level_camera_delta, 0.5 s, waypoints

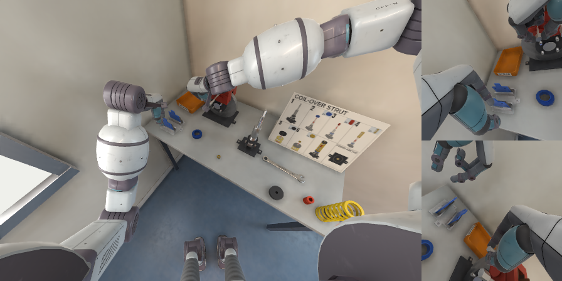R -41 466 543, 16 90 41, -83 -10 55, 0, tips 20 43 153, 24 70 155, 9 55 79. L -230 496 438, 0 100 0, 7 0 -100, 12, tips 21 -35 154, 23 -80 155, 8 -55 93. Base. Camera 717, 0 84 54, 100 0 0

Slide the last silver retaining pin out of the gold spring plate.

R497499495500500500501t500498500i500502500m500501499 L501499499t500500500i500499500m500500500 B500500500
